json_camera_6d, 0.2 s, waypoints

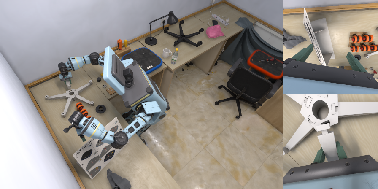R -741 -113 1890, -3 67 75, -93 25 -26, 33. L -422 270 1326, -7 59 80, -38 -76 53, 110. Base. Camera 2333, 7 -60 -80
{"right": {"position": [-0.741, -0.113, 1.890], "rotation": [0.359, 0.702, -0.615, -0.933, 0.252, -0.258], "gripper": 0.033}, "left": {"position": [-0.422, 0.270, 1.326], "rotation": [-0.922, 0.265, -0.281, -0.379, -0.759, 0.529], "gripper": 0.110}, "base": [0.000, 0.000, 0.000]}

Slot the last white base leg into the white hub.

{"right": {"position": [-0.744, -0.102, 1.889], "rotation": [0.479, 0.655, -0.584, -0.878, 0.342, -0.335], "gripper": 0.000}, "left": {"position": [-0.422, 0.270, 1.326], "rotation": [-0.922, 0.265, -0.281, -0.379, -0.760, 0.528], "gripper": 0.110}, "base": [0.000, 0.000, 0.000]}
